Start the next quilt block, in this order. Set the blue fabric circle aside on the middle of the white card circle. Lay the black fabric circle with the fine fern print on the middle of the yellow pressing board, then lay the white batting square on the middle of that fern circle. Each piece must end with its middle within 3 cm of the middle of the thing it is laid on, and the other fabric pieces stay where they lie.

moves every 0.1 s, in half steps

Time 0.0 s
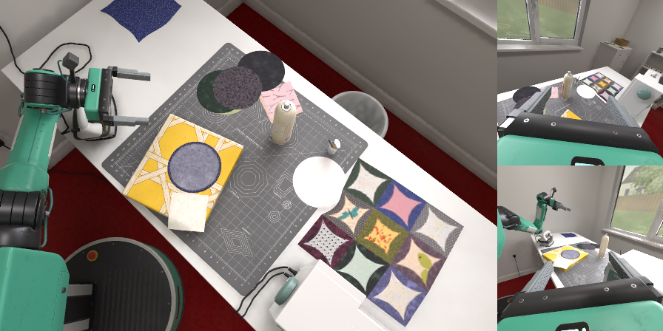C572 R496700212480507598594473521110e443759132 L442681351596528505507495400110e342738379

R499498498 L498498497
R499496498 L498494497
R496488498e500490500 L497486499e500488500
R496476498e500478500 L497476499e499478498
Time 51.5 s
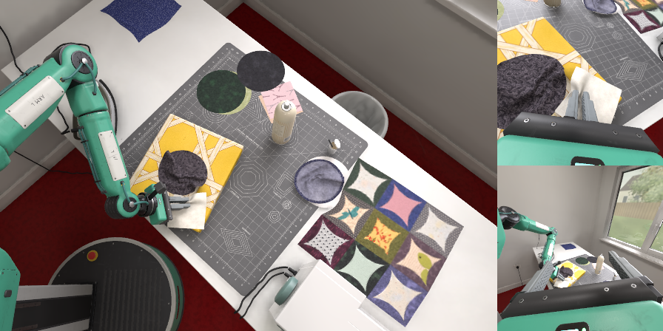C572 R496647212480507598594473521110e443705132 L452770308566573519528499404003e387688376

hold
hold
hold
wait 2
L497494502
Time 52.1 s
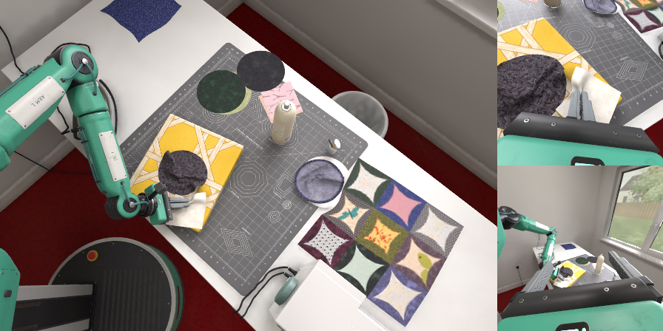C572 R496647212480507598594473521110e443705132 L452770308566573519528500404003e388688376

L496476505
L498446508500500500490
L496422514
L495414528500498500500
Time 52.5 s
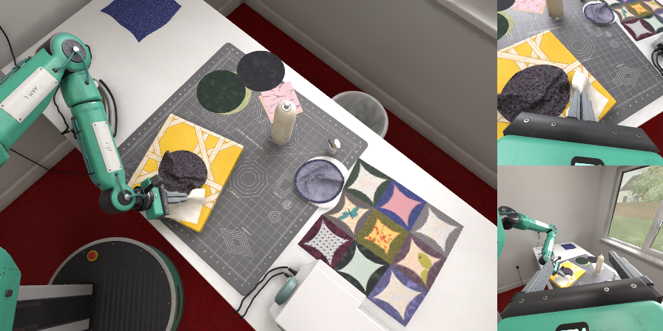C572 R496647212480507598594473521110e443705132 L451758311565573519528500404002e385682379

L497424546500496500500
L495462570500492500500
L492502586499492498500
L484530583499494498500
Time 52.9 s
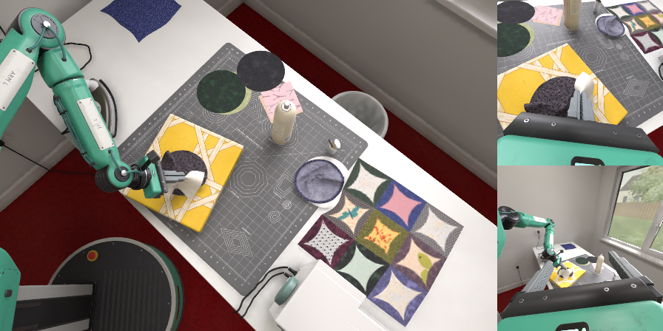C572 R496647212480507598594473521110e443705132 L450753327565573522532500405002e375668385

L477542576
L475546568
L478546557
L486546531
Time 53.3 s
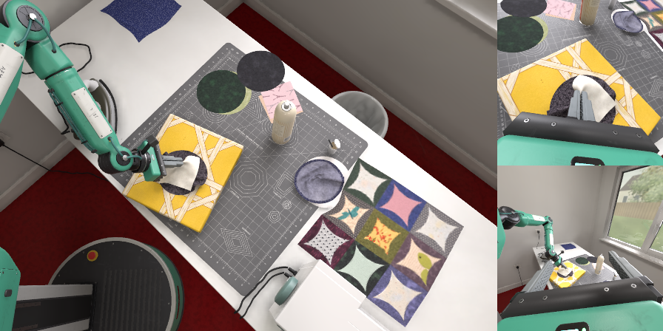C572 R496647212480507598594473521110e443705132 L446763340565573522533499406002e369663386

L494546506
L500538493
L500528493
L500516496
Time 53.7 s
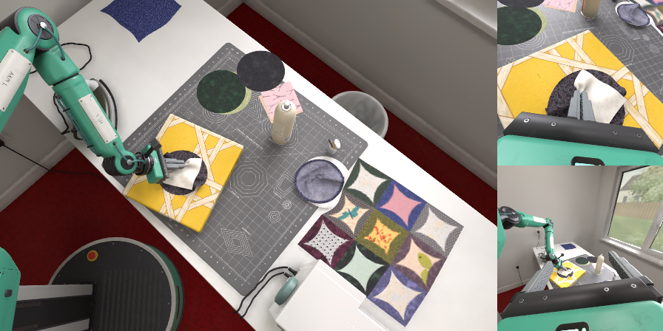C572 R496647212480507598594473521110e443705132 L446769340565573523533500406002e371668385

hold
L498508497
L498508497499500503500
hold
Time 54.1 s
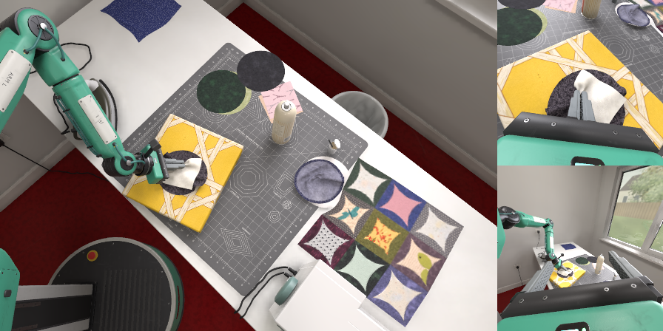C572 R496647212480507598594473521110e443705132 L446770340565572523533500406002e371668385

hold
L495506503498500501511
L493506508498500501526
L492506514
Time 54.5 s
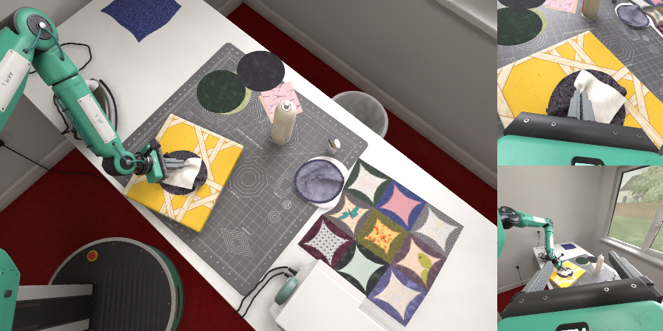C572 R496647211480507598594473521110e443705132 L446769340565572523533499406002e371668385

L489506518
L492506514
hold
L497504499
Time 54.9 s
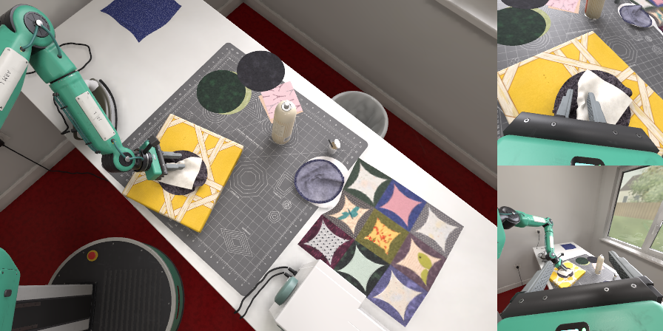C572 R496647212480507598594473521110e443705132 L445770343565572523534499406028e370666386

hold
hold
hold
L495492499
